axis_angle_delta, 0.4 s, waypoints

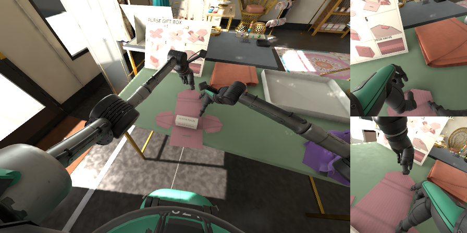R 565 -58 823, -1 34 -94, 100 3 0, 72, tips 15 -12 123, 16 106 124, 6 44 74, -10 40 66, -21 39 60. L 679 -17 843, -21 -37 -90, -97 -2 23, 18, tips 17 -24 106, 17 -69 108, 6 -44 75, -10 -40 66, -21 -39 59. Base. Camera 142 10 1269, 60 9 -80, 13 -99 -2

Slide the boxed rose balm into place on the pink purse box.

right position: -0.7 0.4 2.3; rotation: -0.56 -0.05 -0.83 1.8; gripper: 5.5; thumb: 0.0 1.1 0.1; index: 0.0 -1.8 0.1; middle: 0.0 0.0 0.0; ring: 0.0 0.0 0.0; little: 0.0 0.0 0.0
left position: -0.2 1.1 0.2; rotation: 0.94 0.01 0.35 4.3; gripper: 1.7; thumb: 0.0 -0.1 0.0; index: 0.0 0.0 0.0; middle: 0.0 0.0 0.0; little: 0.1 0.0 0.0
base: 0.0 0.0 0.0
